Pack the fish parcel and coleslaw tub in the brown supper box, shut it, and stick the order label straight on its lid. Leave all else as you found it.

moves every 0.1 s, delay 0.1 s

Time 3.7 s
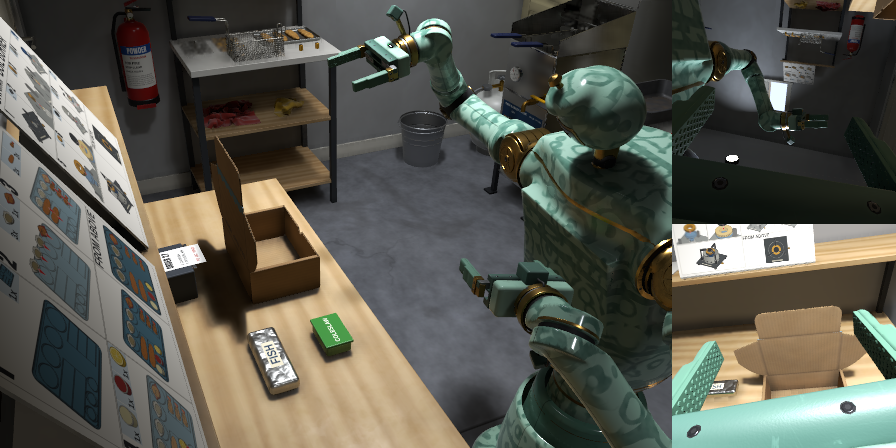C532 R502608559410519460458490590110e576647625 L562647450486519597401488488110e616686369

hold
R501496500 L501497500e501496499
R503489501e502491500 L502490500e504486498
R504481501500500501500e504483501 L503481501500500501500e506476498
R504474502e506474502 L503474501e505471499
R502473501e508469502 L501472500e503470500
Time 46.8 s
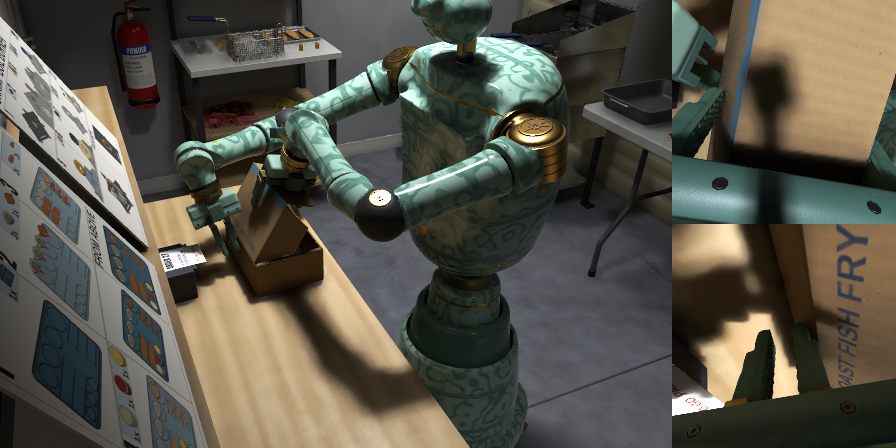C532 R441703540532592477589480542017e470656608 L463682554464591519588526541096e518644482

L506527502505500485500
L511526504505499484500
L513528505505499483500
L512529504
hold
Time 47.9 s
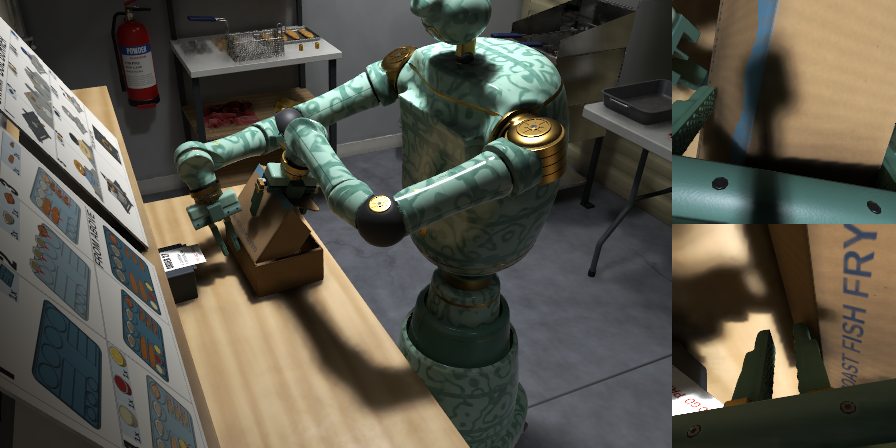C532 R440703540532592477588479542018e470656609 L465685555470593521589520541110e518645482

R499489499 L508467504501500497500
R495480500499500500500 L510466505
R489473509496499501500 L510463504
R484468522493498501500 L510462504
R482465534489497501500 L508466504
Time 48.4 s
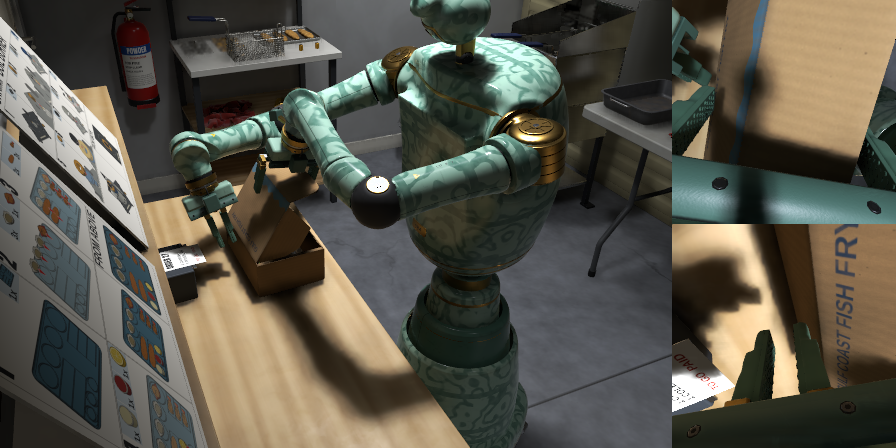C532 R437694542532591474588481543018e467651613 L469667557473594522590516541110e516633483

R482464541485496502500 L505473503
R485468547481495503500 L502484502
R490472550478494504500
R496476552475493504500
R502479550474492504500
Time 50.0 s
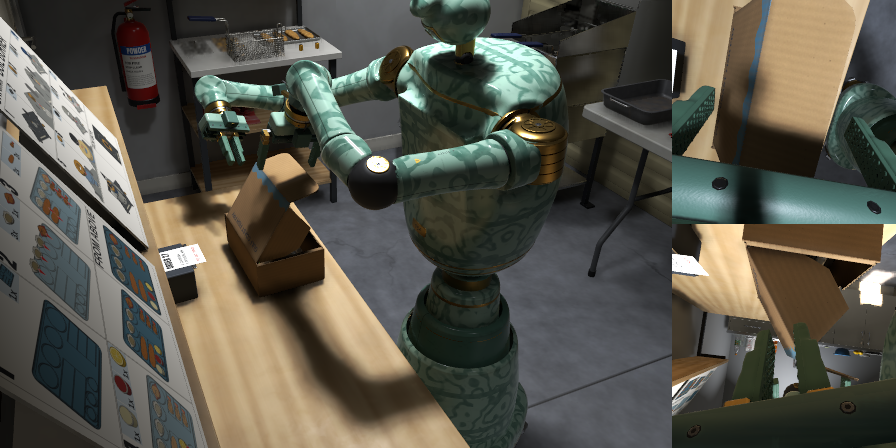C532 R440670586536554424575532558018e483658661 L471657558474594522590516541110e515628483

R487504489510503498500
R479508478518505497500 L500500500
R474512468525507496500
R479516459528508495500 L498496498
R490518453528509496500 L493490495
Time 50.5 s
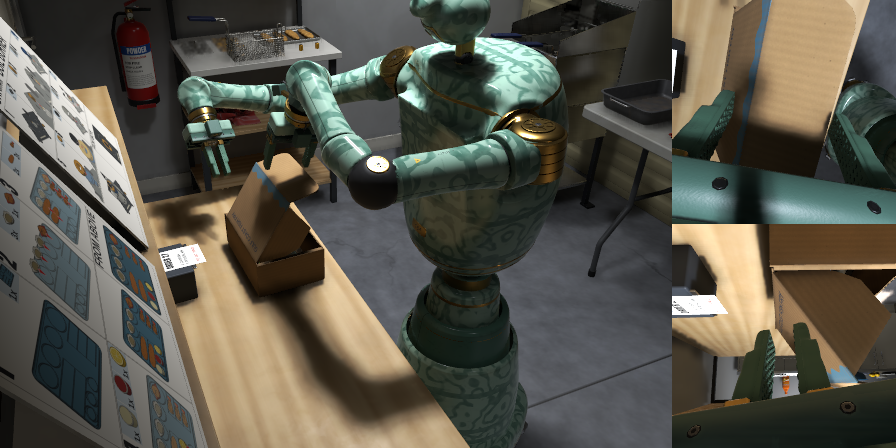C532 R430676573534574442582507557018e471651644 L470657557474594522590515541080e515628483

R500520451526508497500 L489491493
R506521453523506498500 L487499493
R511522457518505498500 L490508495
R515523461514504499500 L496514498
R516524467510503499500 L503515501
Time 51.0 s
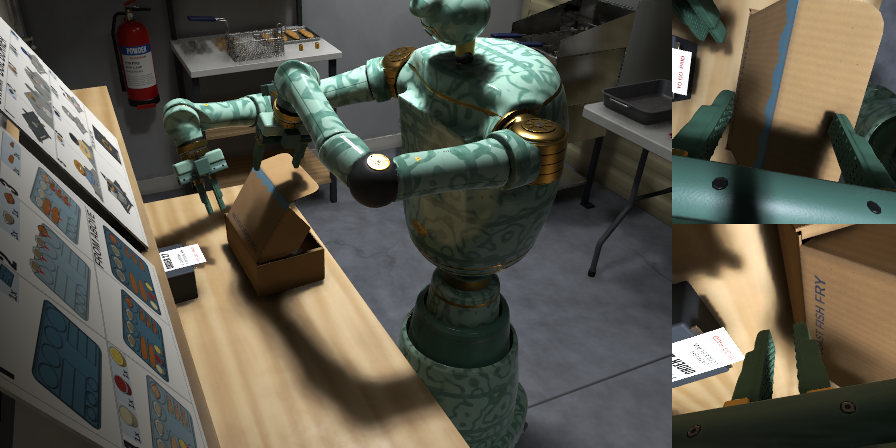C532 R434687549532590470587484546018e466648618 L465658555474594522590515541080e515628483

R517524470508503499500 L506514503
R515525478506502499500 L506513504
R511526488 L506513503
R507524497501500500500 L506514503
R506518501e506515501 L505514502
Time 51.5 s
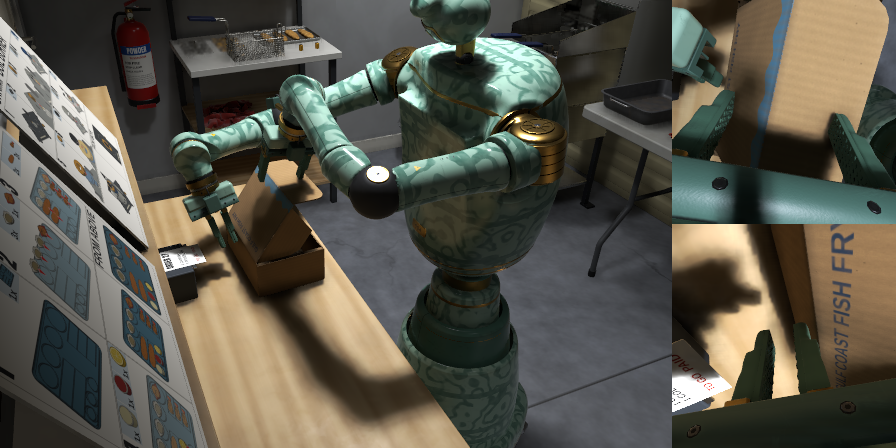C532 R440700540533592478588479542018e468653609 L468665556474594522590515541080e516634482

R505511502 L504514502
L504515501
R502502501 L503515501
L503515501
L503514501
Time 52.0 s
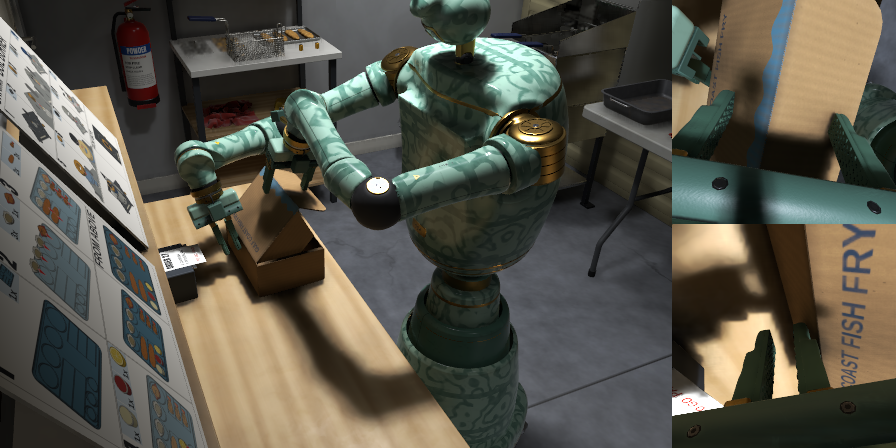C532 R441703540533592477588479542017e469656609 L470673557474594522590515542080e517639482

L503513501
L502510501
L501505500
hold
hold
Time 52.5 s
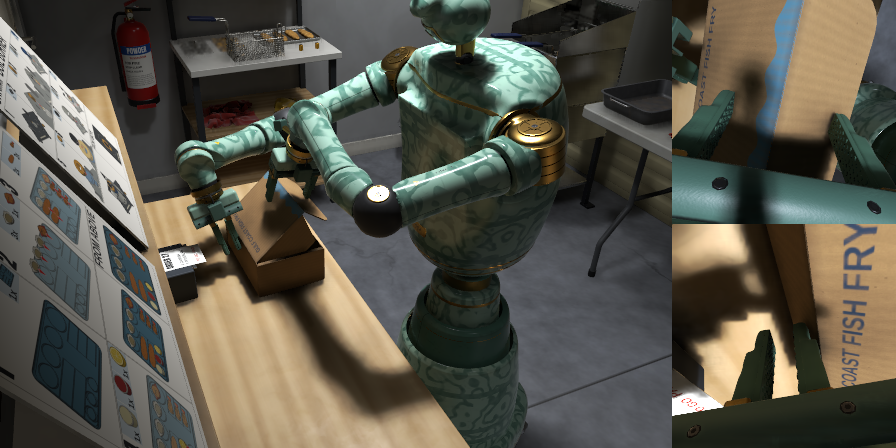C532 R441703540533592477588479542017e469656609 L471677557474594522590515542080e517641482

L498506499
L496512498
L494515497
L493513496
L491511496
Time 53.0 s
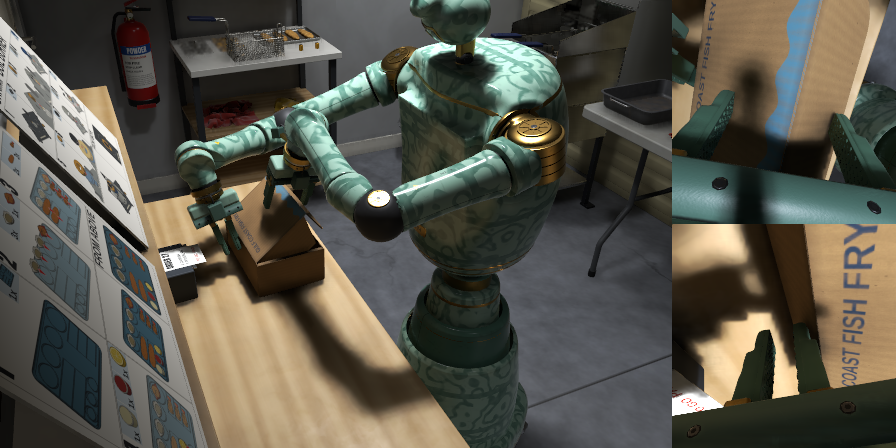C532 R441703540533592477588479542017e469656609 L469682556474594522590515542081e518644482

L491510495
L493510496500500500500
L495510497500499499500
L498510499501500498500
L501509501501500498500
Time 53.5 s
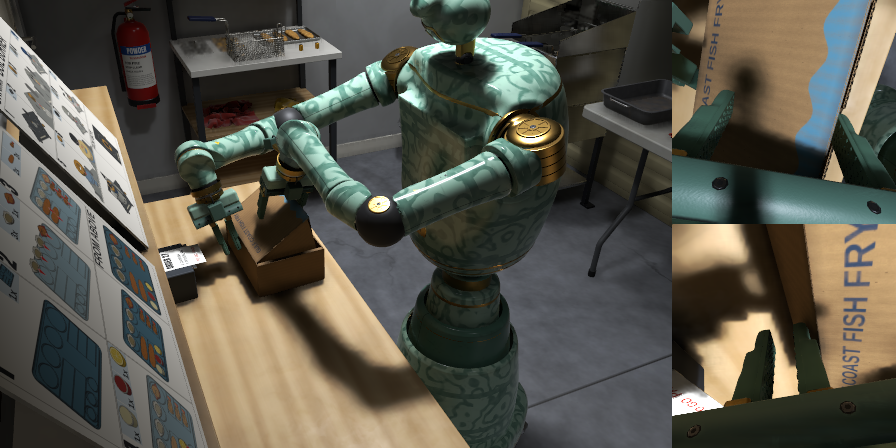C532 R441703540533592477588479542017e469656609 L466687555476594523590512542081e519647482

L504509502
R501501500500500500500 L505510503500500499500
hold
hold
L502503501501500498500
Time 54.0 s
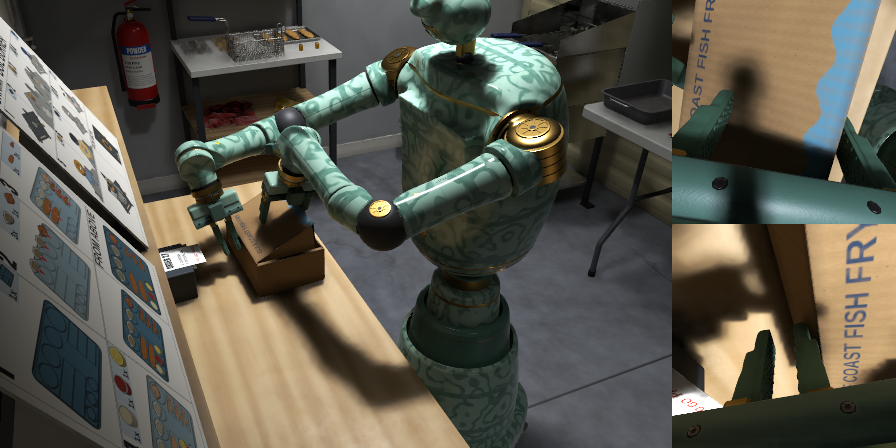C532 R441703540532592477588479542017e469656609 L467690555476594523590512542081e519649482

hold
hold
hold
R499492500 L503504502504500491500
R496484500 L505506503507500484500
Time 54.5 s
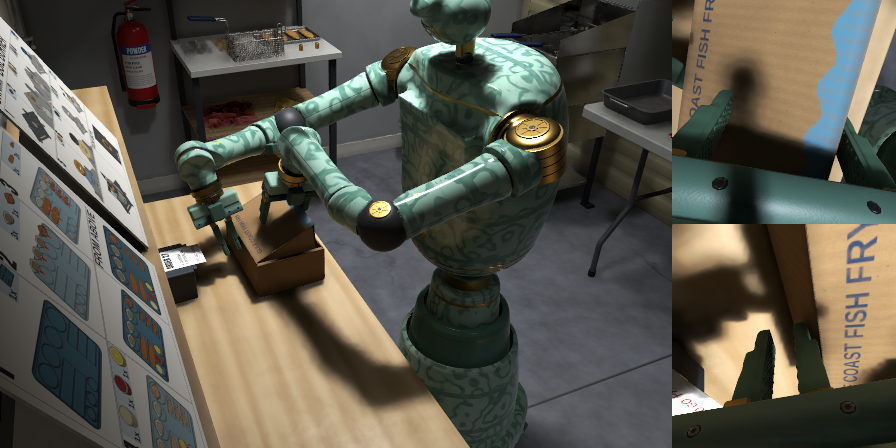C532 R441702540532592477588479542018e469656609 L467690555480595525590508542081e519649483

R492478509 L505509503508500483500
R489476521 L505513503507500484500
R487475532 L506516503505500487500
R486475539 L507518503504500489500
R485475543 L506517503504500490500
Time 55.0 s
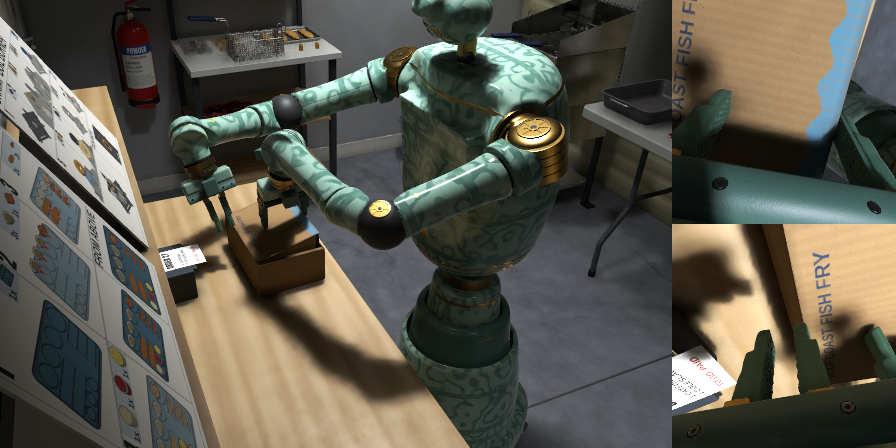C532 R436689552532592477588480542018e466649619 L469692556494595532590491542086e519650485

R485475543 L505513503
R486475543 L503501503
R488473543 L504486501
R488474543500500500500 L505476491
R489476540 L507470477
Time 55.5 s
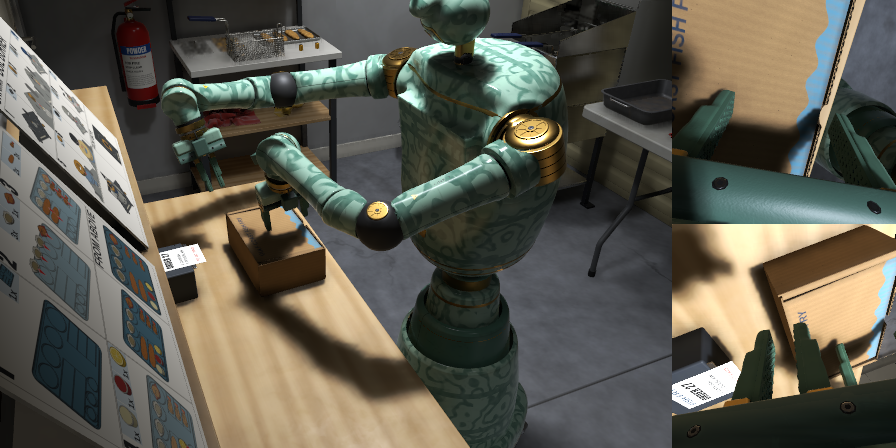C532 R428676575532592478588479542018e465639634 L470689555501594534589484542080e519649484

R491481531500500500500 L509475463
R494487522 L511484454
R497494511 L511491452
R499498503500500500500 L510495455
L507498465
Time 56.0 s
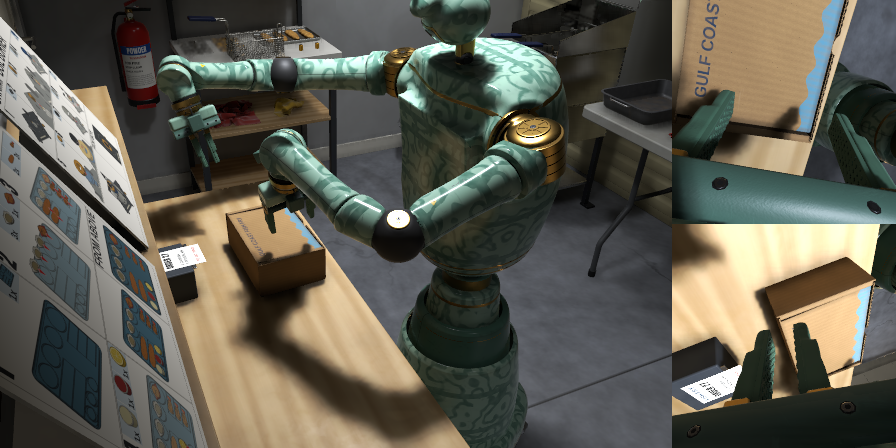C532 R425671585532592477588479542018e466634639 L475681533501594535589483542080e527645465

R501500500 L505500476
L503500489
hold
hold
hold
hold
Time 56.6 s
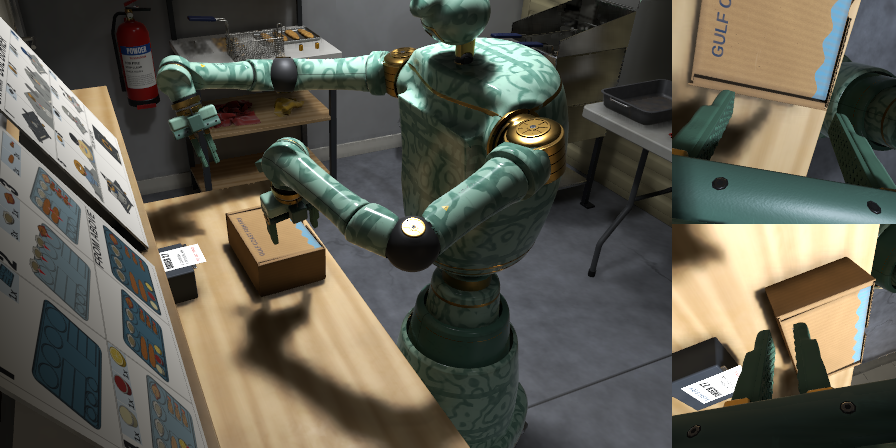C532 R425671585532592477588479542018e466634639 L476681527502594535589483542080e529645461

R500500498499499501500
R500500495498496502500
R500500492496494503500
R500500488494492505500
R500500483492489507500e499498499
R500500478491487508500e499496498
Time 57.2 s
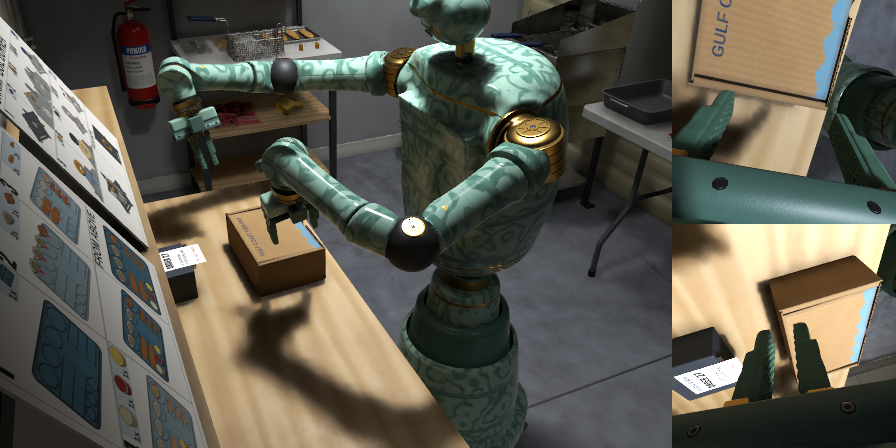C532 R425671581530592474585487552018e466634638 L476681527502594535589483542080e529645461

R500499473489486509500e500497498
R501498468486485510500e499499498 Le501504501
R502496464483485511500e500499499
R505494459481484512500e500499499
R508490454479485512500e499499498
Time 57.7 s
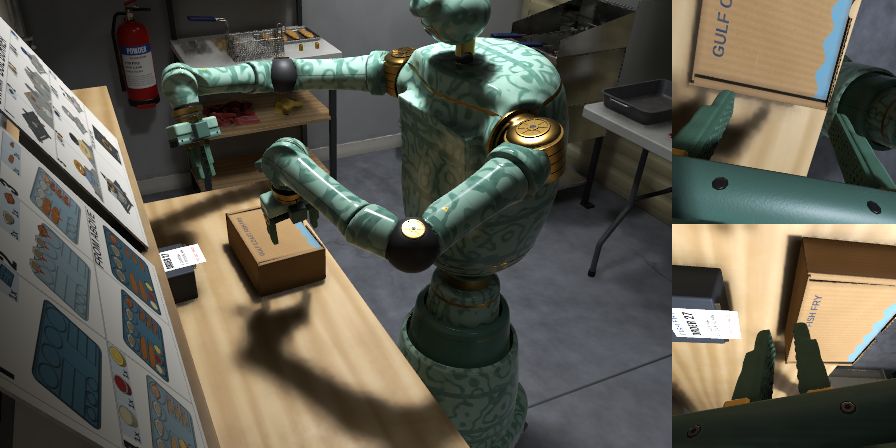C532 R426670564523588459567516573018e465633637 L476681527502594535589483542080e530645462

R510487450477486512500e499499498
R512483448475488512500e499497499
R515479447474489511500e499498497
R517475447473492510500e499499497
R516472448472496509500e499498497
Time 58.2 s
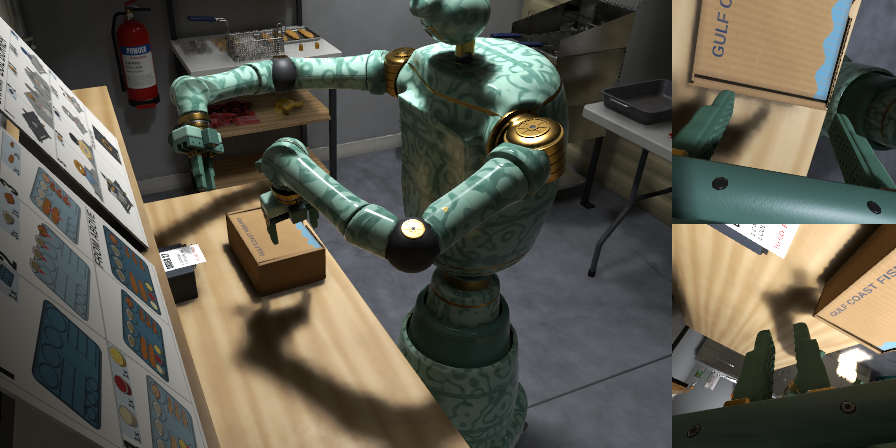C532 R433662537521569430542558570018e464632635 L476681527502594535589483542080e529646462

R515470452472500507500e500498499
R512469457473503505500e500498498
R508470463475507504500e499498497
R504473469477511502500e499498498
R499478475480514501500e499499497
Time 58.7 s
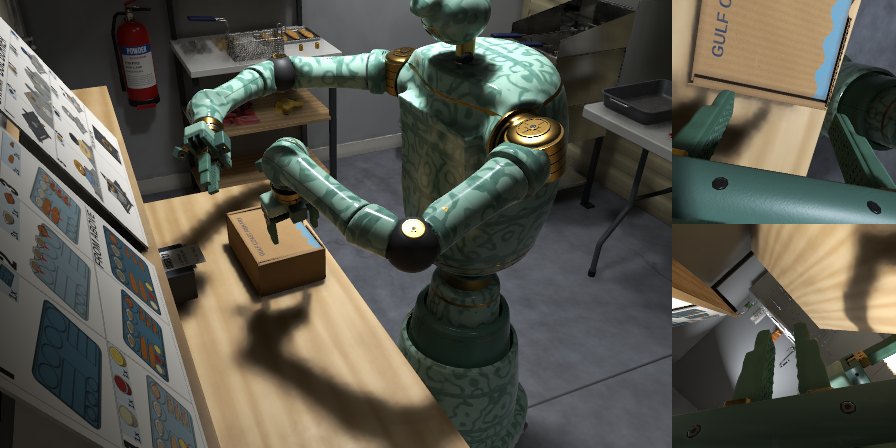C532 R440647515513531406537587534018e464630633 L476681527502594535589483542080e529646462

R493485481485517500500e500498498
R489494488489520498500e499498496
R486503494494522497500
R483514501499523497500
R484520507503523497500e500499498
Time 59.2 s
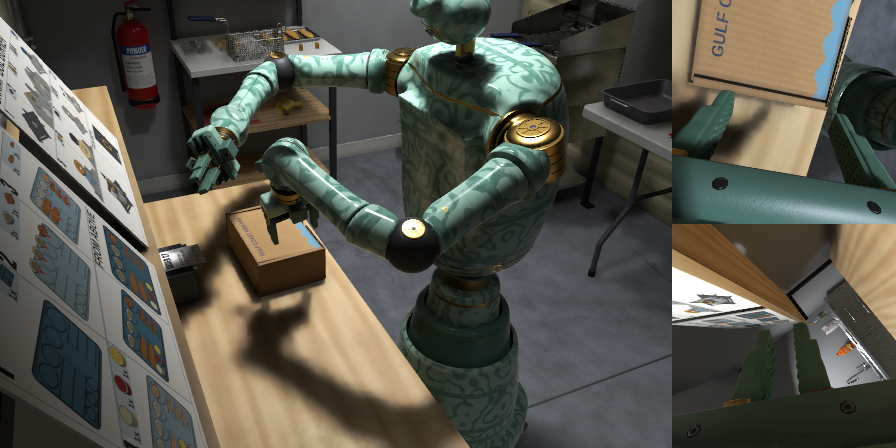C532 R435644507481512403545589502018e464628631 L476681527502594535589483542080e529646462

R486527512507522497500e500500498
R488534517511521497500e499498496
R491536521514520497500e499496497
R494538524516518498500e499496496
R498536527518515498500e500496497
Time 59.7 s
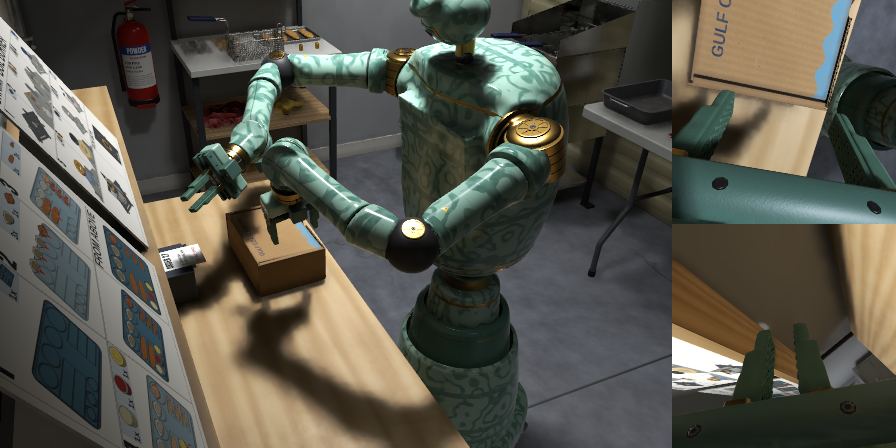C532 R428660515447529420549587499018e463627630 L476681527502594535589483542080e529646462

R501534529518513498500
R503531529518512498500
R504529527517510498500
R505524525516508499500
R505519523514506499500
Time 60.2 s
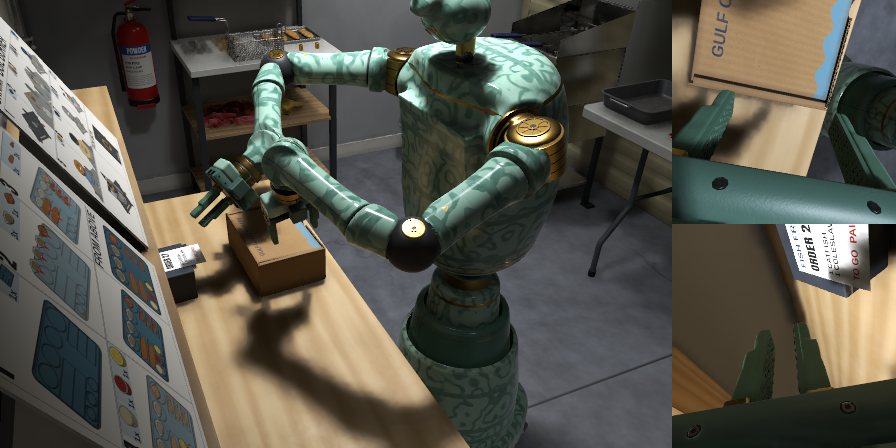C532 R428677529434551445552584516018e463626629 L476681527502594535589483542080e530645462

R505515519512504499500
R504510515510503499500
R503507510507503499500e500502499
R502503505e500503500
hold
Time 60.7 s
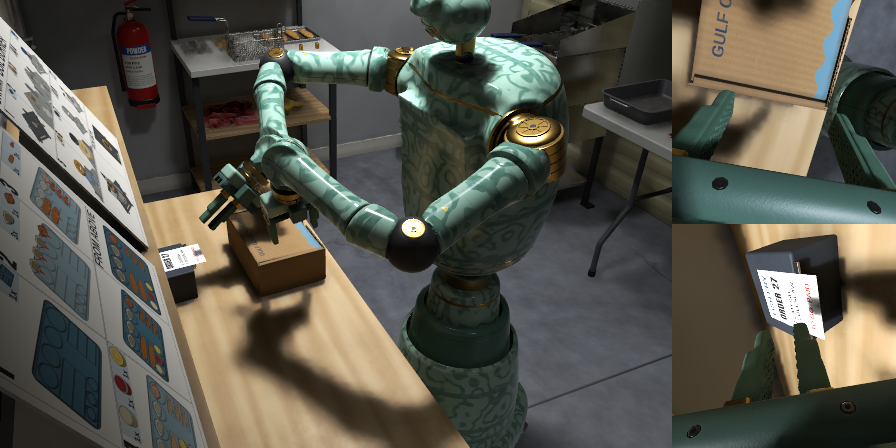C532 R430684537431560459554580527018e463626628 L476681527502594535589483542080e530645462

hold
hold
hold
R498507496501500501540 L491501498499500503460
R496515491501500501540 L481503496498500506460
R494518489500499500530 L472505494498499509460
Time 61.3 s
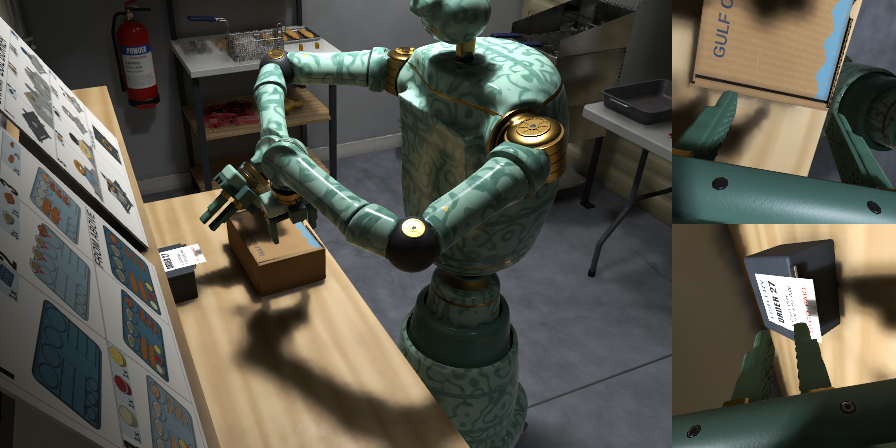C532 R429686536431560460554580527047e463628626 L474682526499594534590485542045e529645463

R492517489500499500500 L469505493498499510460
R490515491 L473504494498500509500
R489513492 L481502497498500507500
R488511493 L490501498
R490509494
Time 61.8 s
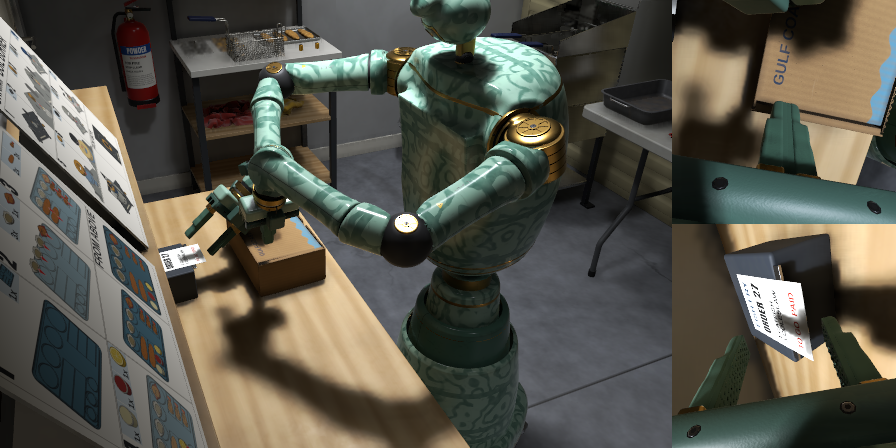C532 R424694531431560460553580528062e463633620 L461684523486594531591499542000e527645465

R494505497
hold
hold
hold
hold
R499500499500500500460
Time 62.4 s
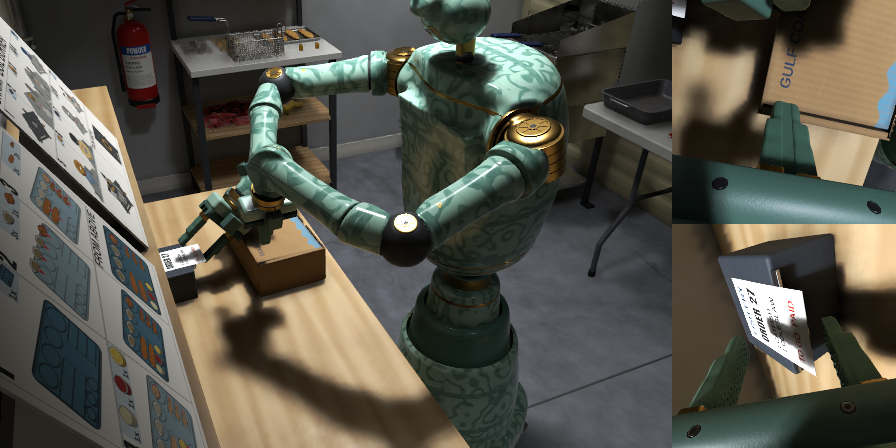C532 R422696530431560460553580528062e463634619 L460684523486594531590500543000e527645465

R498500499500500500460
R498499499500500500460
R497495499499500502472
R500492499498500505500
R506481502496500509500e500500508
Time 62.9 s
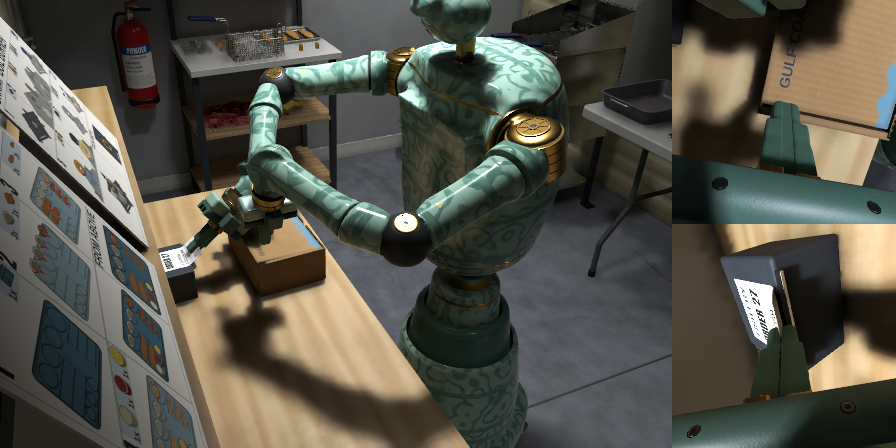C532 R421695529429558459551582526000e463634619 L460684523486594531590500543000e527645465

R511473504495500512500e500498511
R513470506495500513500e500500513
R519470508495500513500e501502515
R526471512495500512500e502503517
R537476517495500510500e503506518
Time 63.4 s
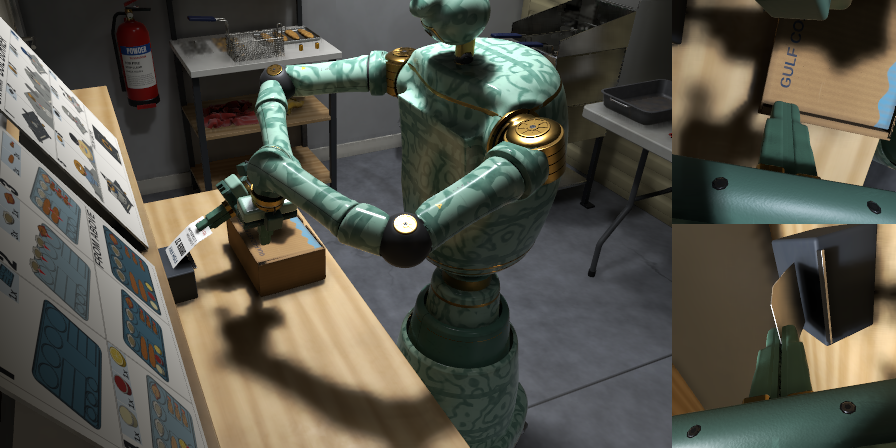C532 R430680533419537454533593518000e463634626 L460684523486594531590500543000e527645465

R545484522497500508500e504512519
R551491526498500507500e505519518
R554497527498500506500e507525515
R555502527498500505500e510533511
R554506526498500505500e512538508
